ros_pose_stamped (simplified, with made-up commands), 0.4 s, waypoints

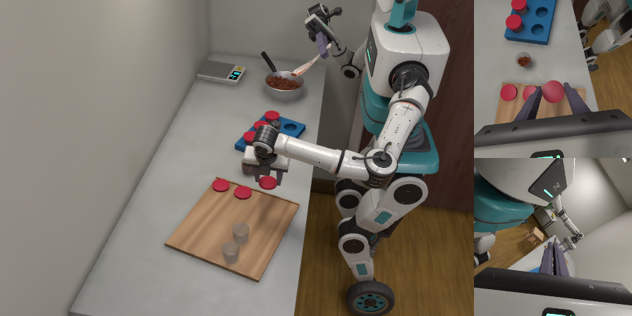R 287 -109 291, -10 98 -19, 69 21 69, 3. L 451 367 88, -5 -41 -91, -99 12 0, 58. Base. Camera 431 1505 1091, 8 -77 -63, -99 -11 1
right_pose: {position: {x: 0.2872, y: -0.1085, z: 0.2910}, orientation: {x: -0.260, y: -0.727, z: -0.572, w: 0.276}}
right_gripper: {position: 0.0034}
left_pose: {position: {x: 0.4506, y: 0.3673, z: 0.0877}, orientation: {x: 0.648, y: -0.731, z: 0.142, w: 0.160}}
left_gripper: {position: 0.0575}
base: {forward: 0.0000, left: 0.0000, turn_left: 0.000}

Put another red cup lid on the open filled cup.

right_pose: {position: {x: 0.2874, y: -0.1077, z: 0.2910}, orientation: {x: -0.260, y: -0.727, z: -0.571, w: 0.280}}
right_gripper: {position: 0.0000}
left_pose: {position: {x: 0.4661, y: 0.3187, z: 0.0877}, orientation: {x: 0.827, y: -0.520, z: 0.182, w: 0.114}}
left_gripper: {position: 0.0552}
base: {forward: 0.0000, left: 0.0000, turn_left: 0.001}
